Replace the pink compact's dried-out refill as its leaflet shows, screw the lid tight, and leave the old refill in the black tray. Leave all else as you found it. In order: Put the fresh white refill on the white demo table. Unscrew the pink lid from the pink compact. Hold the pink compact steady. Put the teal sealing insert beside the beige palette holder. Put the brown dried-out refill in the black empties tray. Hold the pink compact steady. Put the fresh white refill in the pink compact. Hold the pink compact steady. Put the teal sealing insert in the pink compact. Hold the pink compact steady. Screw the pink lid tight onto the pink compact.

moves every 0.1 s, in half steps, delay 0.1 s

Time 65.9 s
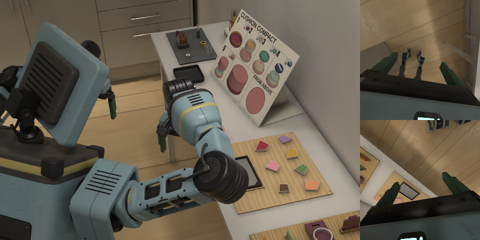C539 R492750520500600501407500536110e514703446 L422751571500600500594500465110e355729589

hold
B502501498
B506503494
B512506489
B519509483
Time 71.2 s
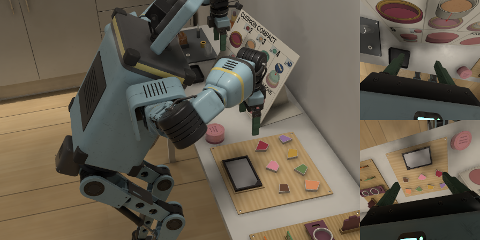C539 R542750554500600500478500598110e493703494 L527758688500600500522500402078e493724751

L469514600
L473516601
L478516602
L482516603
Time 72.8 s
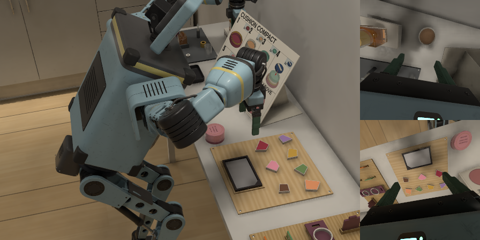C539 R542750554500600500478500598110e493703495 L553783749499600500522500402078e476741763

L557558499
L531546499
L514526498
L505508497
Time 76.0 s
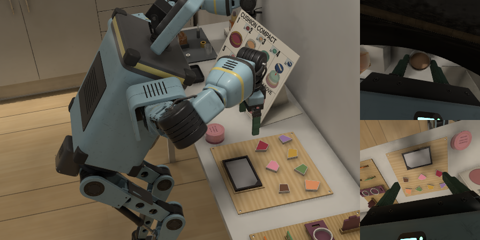C539 R543750554500600500478500598110e493703495 L562795749500600500522500402055e485746759

L421446491
L412460489e432486528
L409470486e425486527
L406478484
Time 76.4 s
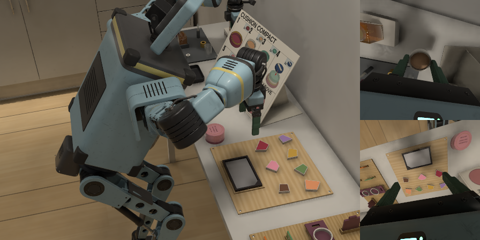C539 R542750554500600500478500598110e493703495 L546783747501600500522500402055e472742765

L402486481
L403488477
L406494474
L427498476
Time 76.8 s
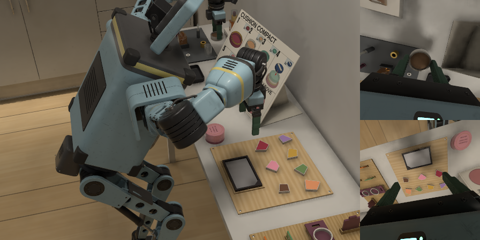C539 R542750554500600500478500598110e493703494 L526779742501600500522500402055e455742768

L449502480
L475504490
L492502497
hold
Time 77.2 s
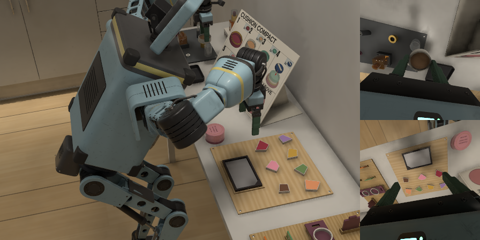C539 R542750554500600500478500598110e493703494 L515778738500600500522500402055e447743769

hold
hold
B498498500
B495493500
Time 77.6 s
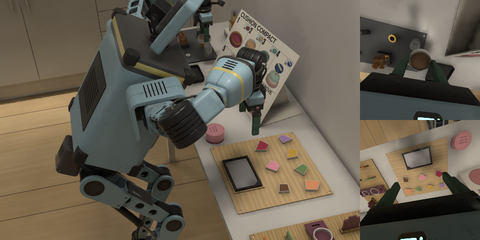C539 R542750554500600500478500598110e493703495 L515778738500600500522500402055e447743769

B492488500
B488484500
B485479501
B483475501
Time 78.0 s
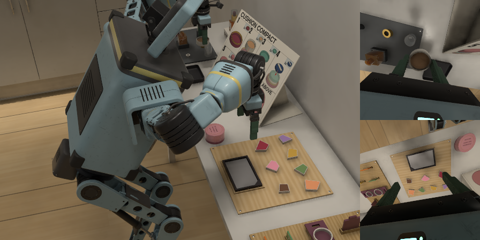C539 R540750547500600500478500598110e491703489 L512779732500600500522500402055e444743764

B480472501
B478469500
B476466500
B475464501
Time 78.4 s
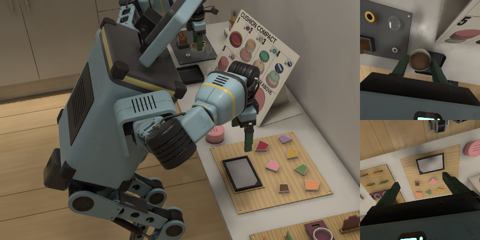C539 R534750534500600500478500598110e486703476 L506779718500600500522500402055e439743751

B473463501
B473463501
B473462501
B474462501
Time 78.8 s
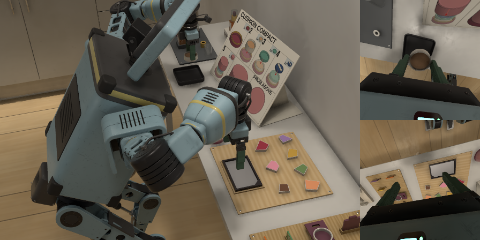C539 R527750516500600500478500598110e479703459 L498779700500600500522500403055e431743733

B474464500
B475466500
B477468501
B480471501
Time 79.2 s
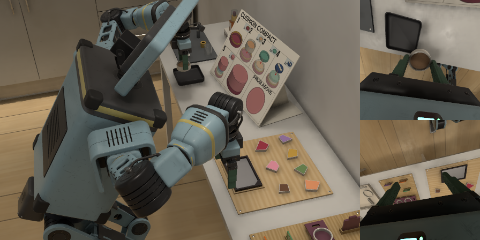C539 R519750498500600500478500597110e471703441 L490778682500600500522500403055e423743715

B482475500
B484478500
B487482501
B491486501
